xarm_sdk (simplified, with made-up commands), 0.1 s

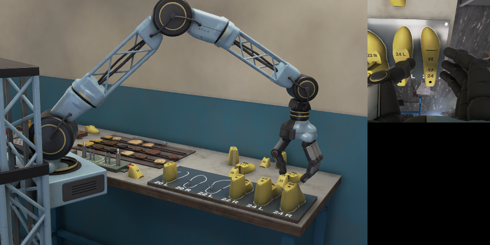R 683 -451 119, 1 0 -100, 27 -96 1, 57, tips 0 -41 175, 30 39 178, 0 39 178, -30 39 178. Base. Camera -521 -1236 594, 65 72 -23, 75 -66 3
arm.set_servo_cartesian([683.2, -450.7, 118.8, 179.7, -0.4, 15.7])
arm.set_gripper_position(318)
arm.move_thumb(0.0, -41.2, 175.4)
arm.move_index(30.3, 39.3, 178.3)
arm.move_middle(0.0, 39.1, 177.7)
arm.move_ring(-30.3, 38.9, 177.9)
base.move(0.0, 0.0, 0.0)

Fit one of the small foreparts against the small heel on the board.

arm.set_servo_cartesian([731.1, -417.4, 118.2, 179.6, -0.4, 12.0])
arm.set_gripper_position(317)
arm.move_thumb(0.0, -41.8, 175.5)
arm.move_index(30.3, 39.6, 178.3)
arm.move_middle(0.0, 38.7, 177.6)
arm.move_ring(-30.3, 39.2, 177.9)
